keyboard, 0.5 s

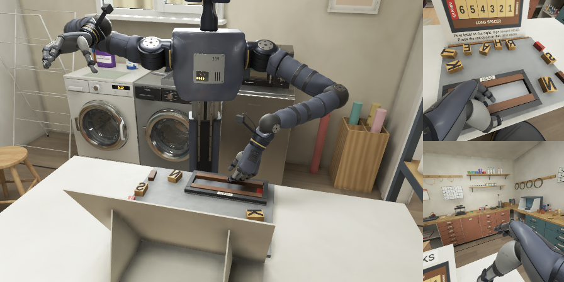R -382 196 843, 26 64 -72, -76 -33 -56, 96, tips 15 -12 123, 21 106 124, 4 106 125, -13 107 122, -28 104 102. L 84 574 892, -48 78 40, 16 -37 92, 17, tips 16 -25 125, 15 -70 125, 6 -44 74, -10 -40 66, -21 -39 59. Base. Camera 627, 1 45 89, 100 -3 0

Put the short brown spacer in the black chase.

L> a1 r14 s2 x1
